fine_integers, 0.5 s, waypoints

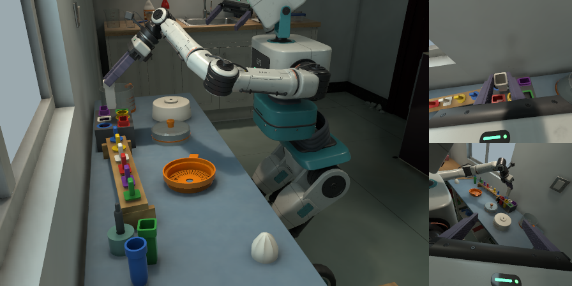R 216 -307 338, 64 64 -42, 74 -67 11, 128. L 674 64 224, 73 5 -69, 7 -100 0, 36. Base. Camera 573 1269 546, -18 -89 -43, -98 20 0
21635,-30728,33787,-21502,-10442,-14404,12800,67362,6365,22414,-28537,-1028,-12329,3588,0,0,0

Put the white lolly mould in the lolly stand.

21755,-30656,33787,-21502,-10452,-14386,12800,67386,6486,22408,-28556,-1020,-12339,0,1,1,-148
